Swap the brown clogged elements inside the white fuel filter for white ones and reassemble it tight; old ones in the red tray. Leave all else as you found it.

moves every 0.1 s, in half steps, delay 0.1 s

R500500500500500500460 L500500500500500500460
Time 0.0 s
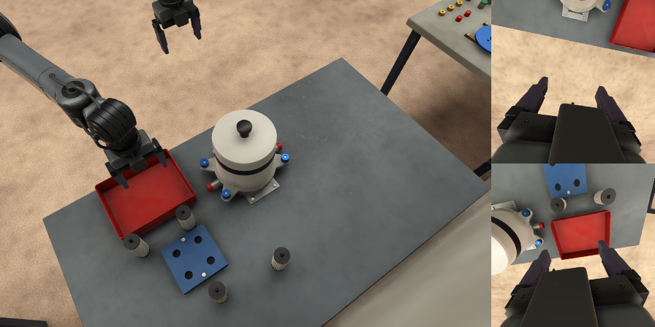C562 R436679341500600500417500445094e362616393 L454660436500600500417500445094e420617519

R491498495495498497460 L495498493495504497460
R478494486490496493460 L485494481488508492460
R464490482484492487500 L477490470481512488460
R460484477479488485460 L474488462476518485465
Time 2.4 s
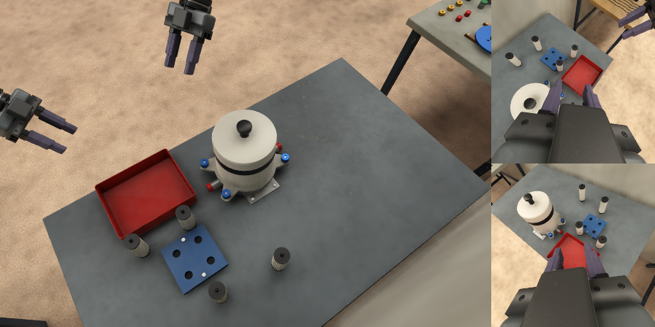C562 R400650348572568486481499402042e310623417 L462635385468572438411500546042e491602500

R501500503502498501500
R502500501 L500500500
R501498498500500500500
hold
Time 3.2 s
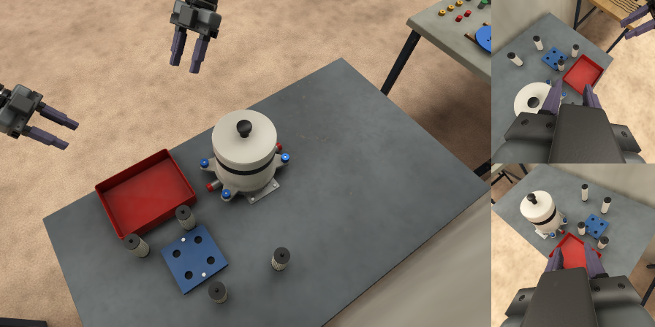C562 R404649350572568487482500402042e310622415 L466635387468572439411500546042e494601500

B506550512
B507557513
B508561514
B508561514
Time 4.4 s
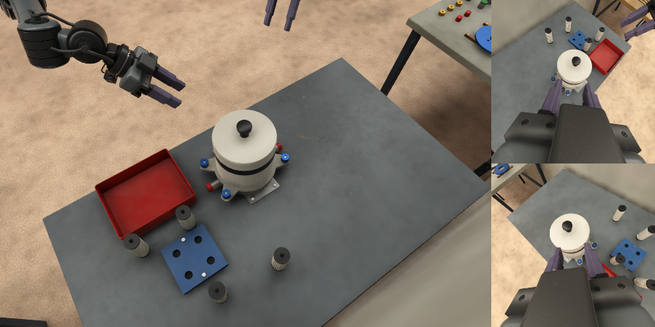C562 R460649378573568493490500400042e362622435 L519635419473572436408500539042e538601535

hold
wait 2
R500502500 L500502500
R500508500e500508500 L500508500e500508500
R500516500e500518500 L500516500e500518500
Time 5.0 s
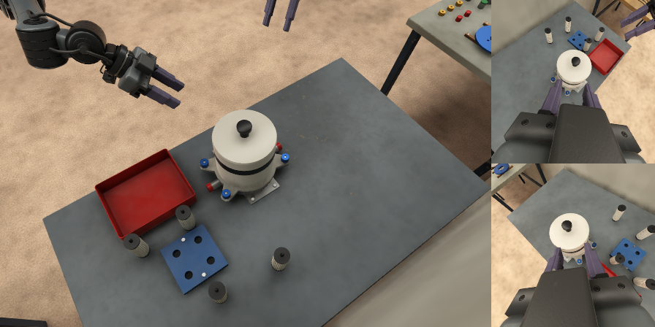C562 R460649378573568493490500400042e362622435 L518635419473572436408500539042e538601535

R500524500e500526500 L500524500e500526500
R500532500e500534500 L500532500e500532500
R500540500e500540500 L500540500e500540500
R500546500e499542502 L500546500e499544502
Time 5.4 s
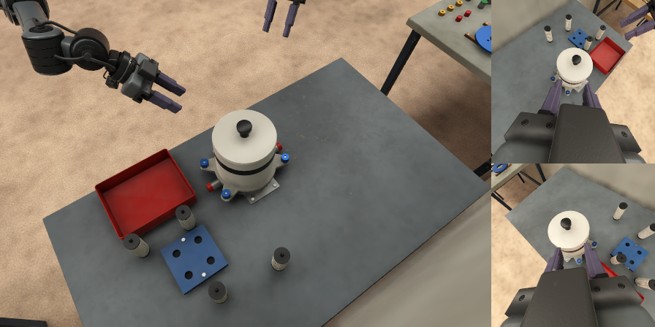C562 R460655378573568493490500400042e362628435 L518640419473572436408500539042e538607535

R500552500e500542504 L500552500e496544502
R500550500e500542504 L500552500e496544502
R499544502e501542503 L500544500e499542502
R500540500e500542500 L500538500e500540500
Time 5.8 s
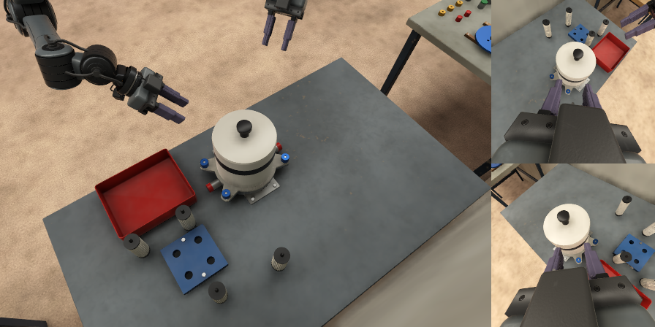C562 R460666378573568493490500400042e362637436 L518651419473572436408500539042e537616535

R500540500e500540500 L500538500e500540500
R500538500e500540500 L500538500e500540500
R500540500e500540500 L500540500e500540500
R500540500e498540499 L500540500e500540500
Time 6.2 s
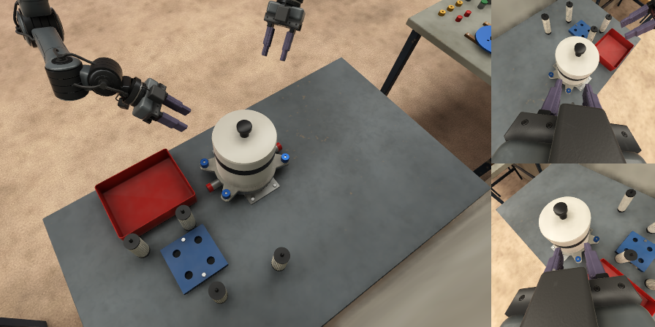C562 R460674378573568493490500400042e362646436 L518660419473572436408500539042e537625535

R500538500e499540497 L500538500e503538499
R500540500e500542500 L500540500e500540500
R500540500e500542500 L500540500e500542500
R500542500e500542500 L500542500e500542500
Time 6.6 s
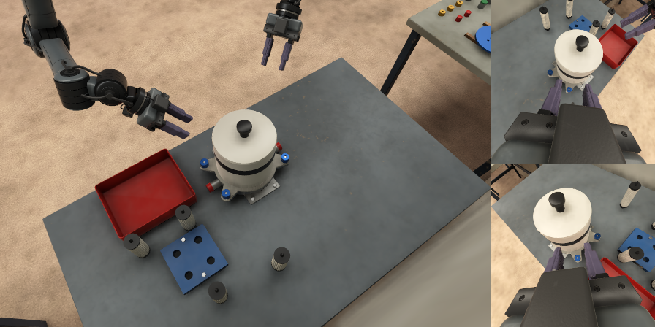C562 R460683378573568493491500400042e362655436 L518669419473572436408500539042e537634535

R500544500e500542500 L500542500e500542500
R500540500e500542500 L500540500e500542500
R500540500e500542500 L500540500e500542500
R500542500e500542500 L500542500e500542500
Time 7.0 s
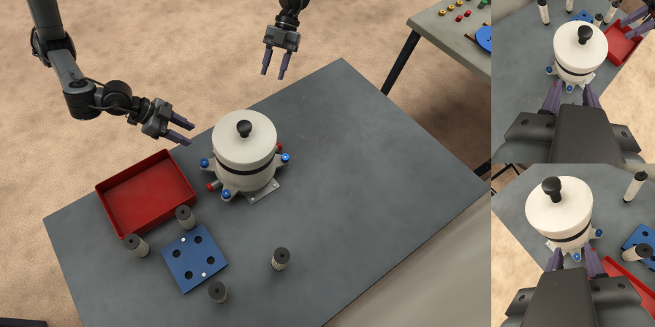C562 R460693378573568493491500400042e362664436 L518678419473572436408500539042e537643535

R500542500e500542500 L500544500e500542500
R500540500e500542500 L500542500e500540500
R500540500e500540500 L500540500e500540500
R500542500e500540500 L500540500e500540500
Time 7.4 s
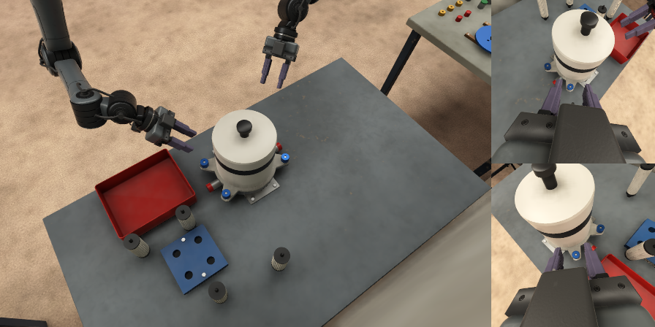C562 R460702378573568493490500400042e362673436 L518688419473572436408500539042e537653535

R500542500e500540500 L500540500e500540500
R500540500e500540500 L500540500e500540500
R500538500e500540500 L500538500e500540500
R500538500e500540500 L500538500e500540500
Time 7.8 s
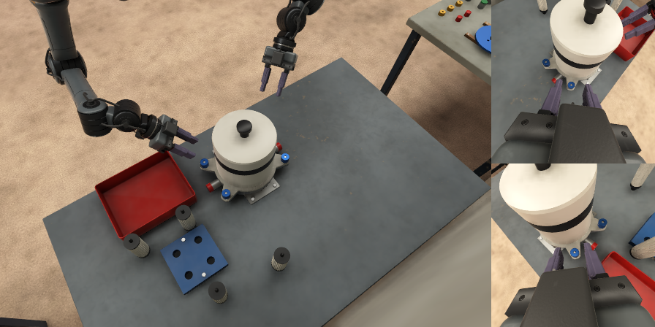C562 R460711378573568493490500400042e362682436 L518696419473572436408500539042e537661535

R500536500e499540497 L500536500e501540498
R500532500e500540496 L500532500e504538498
R500524500e500536496 L498524499e504532498
R500516500e499522497 L500516500e503520499
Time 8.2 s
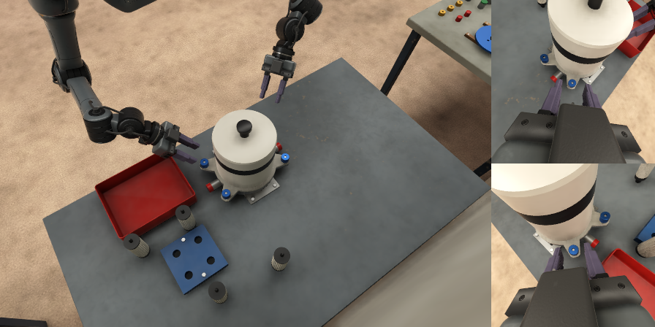C562 R460719378573568493491500400042e362691435 L518704419473572436408500538042e537670535

Re498508499 L500508500
hold
L500502500
hold
hold
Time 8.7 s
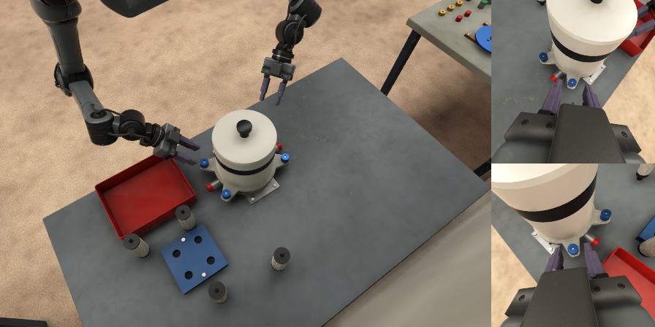C562 R460721378573568493490500400042e362694435 L518706419473572436408500539042e538673535

R507488481501508503500e497498475 L495512492504500498500
R514476464500516507500e497494448 L491524485509502496500
R515478457501522513500e511498453 L489534479512504496500
R515490469503528514500e527504472 L491542480514504492500
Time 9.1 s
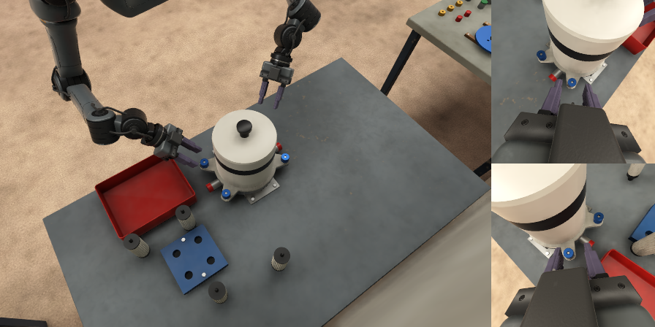C562 R461717373569571488483500402042e361693430 L517710417474575440408500539042e538674532

R515504491505530515500e533508492 L494548491517502492500
R510512504505530518500e535508505 L493548496517502492500
R504514517507530519500 L493544493510502495500
R499516528508530517500 L492540490
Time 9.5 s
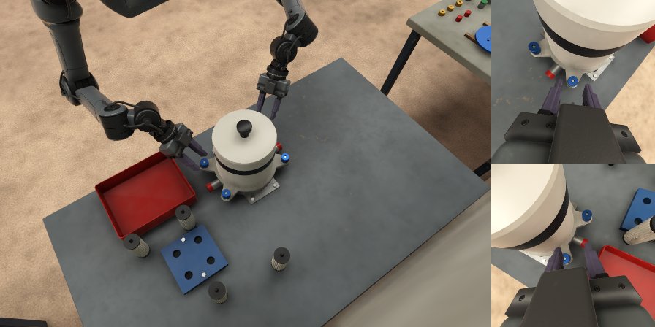C562 R464718371556580477461500408042e368695426 L515720414477583449409500542042e537676522

R492516540508526517500e540512553 L494538491
R488516545509522515500e537510561 L495536490
R498528529505516510500e475496494 L497534489501500498500
R507544507e424480426 L493532489
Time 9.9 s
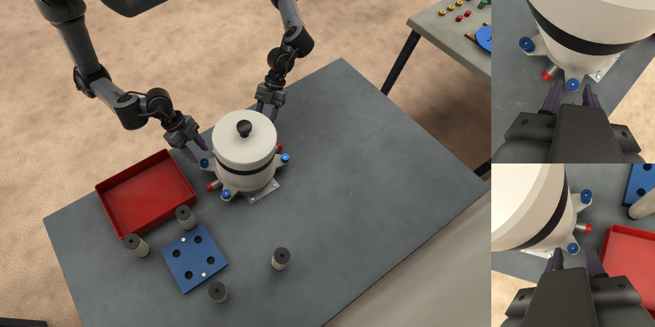C562 R463722379542587473444501417042e375697436 L514728412477584450409500542042e534678520

R506552490e426472408 L490526486
R509550489501500498500e450472426 L495520492
R510540495501500498500e473480452 L501516498
R508526495e487488473 L501512498
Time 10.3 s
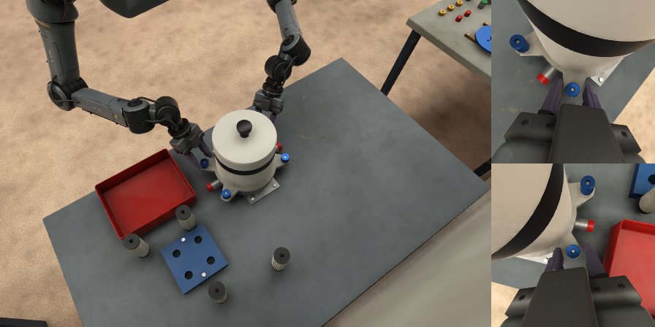C562 R465733378539588472443500418042e362692420 L513733410478584450409500542042e532680519

R502512497e494494487 L499508497
Re497498493
hold
hold
